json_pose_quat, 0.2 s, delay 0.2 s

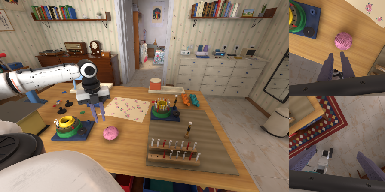R 433 -250 384, 0 0 -100, 0 -100 0, 128. L 274 525 175, -1 1 -100, 94 -35 -1, 22. Base. Head 46 32. Camera 133 64 573, 59 61 -52, 72 -70 0
{"right": {"position": [0.433, -0.250, 0.384], "rotation": [0.000, -1.000, 0.000, 0.000], "gripper": 0.128}, "left": {"position": [0.274, 0.525, 0.175], "rotation": [0.005, -0.822, -0.570, -0.001], "gripper": 0.022}, "base": [0.000, 0.000, 0.000], "head": [0.798, 0.551]}

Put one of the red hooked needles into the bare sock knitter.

{"right": {"position": [0.433, -0.251, 0.383]}, "left": {"position": [0.323, 0.441, 0.173], "rotation": [0.002, -0.965, -0.261, 0.000]}, "head": [0.796, 0.553]}
